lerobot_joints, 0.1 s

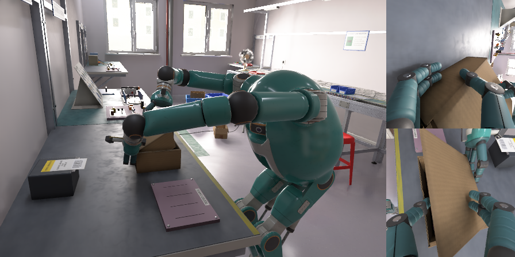R joints 105 65 -59 107 93 -60 74, 562 -39 121, 28 56 -78, 96 -20 20, 70, tips 0 -45 145, 12 43 147, -12 43 146. L joints 119 46 -103 51 -16 60 -97, 676 39 51, 0 -76 -66, -20 -64 74, 34, tips 0 26 146, 12 -25 147, -12 -25 146. Torso joints 362. Base. Camera 758 954 440, -31 -90 -31, -95 32 4
{"right_j1.pos": 105.1, "right_j2.pos": 65.4, "right_j3.pos": -59.3, "right_j4.pos": 107.2, "right_j5.pos": 92.9, "right_j6.pos": -60.4, "right_j7.pos": 74.4, "right_grip.pos": 56, "right_thumb_x.pos": 0.0, "right_thumb_y.pos": -44.7, "right_thumb_z.pos": 145.0, "right_index_x.pos": 11.5, "right_index_y.pos": 42.6, "right_index_z.pos": 146.6, "right_middle_x.pos": -11.5, "right_middle_y.pos": 42.9, "right_middle_z.pos": 146.3, "left_j1.pos": 119.4, "left_j2.pos": 46.3, "left_j3.pos": -103.0, "left_j4.pos": 50.8, "left_j5.pos": -16.0, "left_j6.pos": 60.4, "left_j7.pos": -96.5, "left_grip.pos": 27, "left_thumb_x.pos": 0.0, "left_thumb_y.pos": 26.1, "left_thumb_z.pos": 145.7, "left_index_x.pos": 11.5, "left_index_y.pos": -25.4, "left_index_z.pos": 146.6, "left_middle_x.pos": -11.5, "left_middle_y.pos": -25.1, "left_middle_z.pos": 146.3, "t1.pos": 362.3, "forward.pos": 0.0, "left.pos": 0.0, "turn_left.pos": 0.0}

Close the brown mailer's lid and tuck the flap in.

{"right_j1.pos": 103.0, "right_j2.pos": 67.2, "right_j3.pos": -60.1, "right_j4.pos": 112.6, "right_j5.pos": 85.3, "right_j6.pos": -56.6, "right_j7.pos": 77.7, "right_grip.pos": 53, "right_thumb_x.pos": 0.0, "right_thumb_y.pos": -40.6, "right_thumb_z.pos": 145.8, "right_index_x.pos": 11.5, "right_index_y.pos": 43.2, "right_index_z.pos": 146.5, "right_middle_x.pos": -11.5, "right_middle_y.pos": 42.6, "right_middle_z.pos": 146.3, "left_j1.pos": 119.4, "left_j2.pos": 46.3, "left_j3.pos": -103.0, "left_j4.pos": 50.6, "left_j5.pos": -16.0, "left_j6.pos": 60.5, "left_j7.pos": -96.5, "left_grip.pos": 27, "left_thumb_x.pos": 0.0, "left_thumb_y.pos": 26.2, "left_thumb_z.pos": 145.6, "left_index_x.pos": 11.5, "left_index_y.pos": -25.5, "left_index_z.pos": 146.7, "left_middle_x.pos": -11.5, "left_middle_y.pos": -25.1, "left_middle_z.pos": 147.3, "t1.pos": 362.2, "forward.pos": 0.2, "left.pos": -0.2, "turn_left.pos": 0.0}
